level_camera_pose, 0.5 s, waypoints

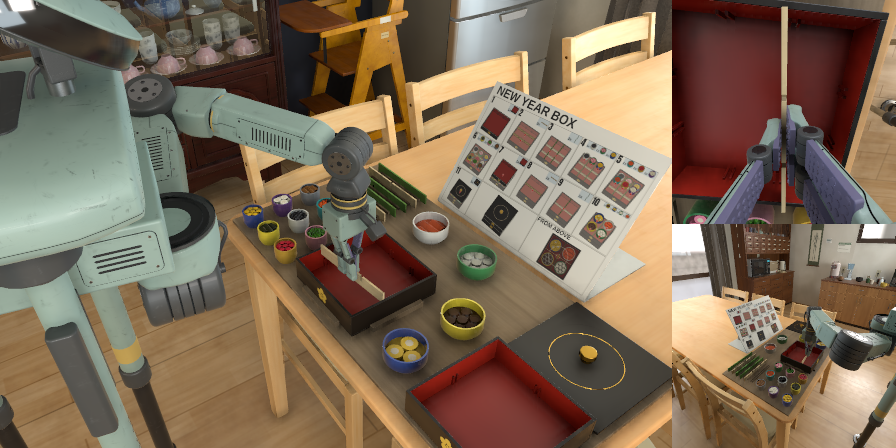R 4 737 846, 0 100 0, -78 0 -62, 3. Base. Camera 1523, -2 60 80, 100 3 0
R501684461500600500422500438003 B500500500

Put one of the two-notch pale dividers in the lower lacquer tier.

R501687461500600500416500445000
